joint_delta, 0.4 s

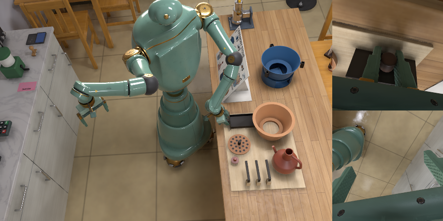R joints 116 11 65 100 15 131 13, 195 -580 542, 0 0 -100, 0 -100 0, 110. L joints 75 -4 -134 72 -136 76 -53, 424 70 26, 26 32 -91, -78 62 0, 21. Torso joints 454. Base. Camera 1137 -716 1821, -48 26 -84, 62 77 -12

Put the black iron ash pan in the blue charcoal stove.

R500500500500500500500500 L508501500520496507510479 B500500500
